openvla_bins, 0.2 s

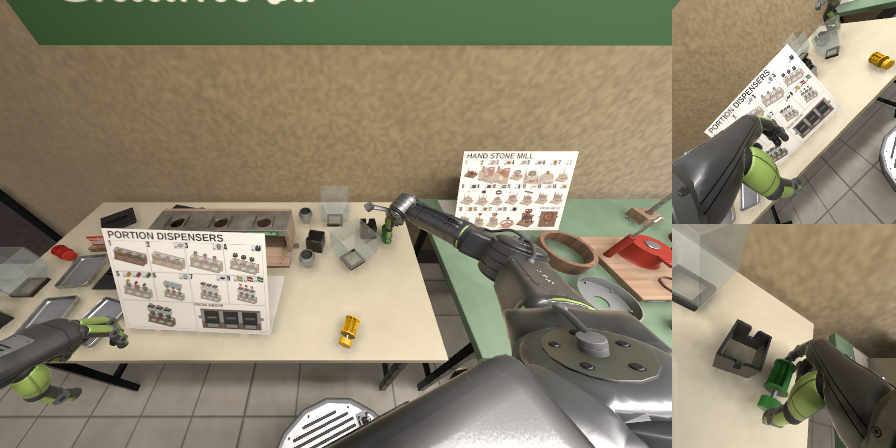R 202 30 870, -1 76 65, 17 -64 75, 55, tips 15 -1 125, 15 93 126, 6 45 63, -10 43 56, -22 42 51. L -393 231 366, 0 71 71, -24 69 -69, 59, tips 15 -10 125, 24 -84 125, 6 -84 126, -10 -40 66, -22 -39 60. Base. Head -21 45. Camera 675, 0 -71 -71

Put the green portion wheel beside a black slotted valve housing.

128 130 130 128 128 128 104 128 128 128 128 128 128 128 128 128 128 128 128 128 128 128 128 128 128 128 128 128 156 128 128 128 128 128 128 128 128 128 128 128 128 128 128 128 128 128 128 128 128
